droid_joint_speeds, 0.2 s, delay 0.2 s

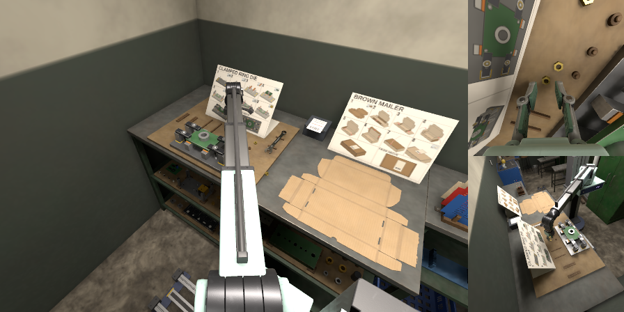R joints 54 90 205 203 0 -90 -80, 559 -704 59, 1 0 -100, -44 90 0, 33. Torso joints 658. Base. Camera 1 102 792, 41 -59 -70, -83 -56 0

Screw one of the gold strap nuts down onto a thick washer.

[0.00, -0.05, 0.000, 0.000, 0.00, 0.04, 0.01, 0.65, 0.000, 0.000, 0.000, 0.00]
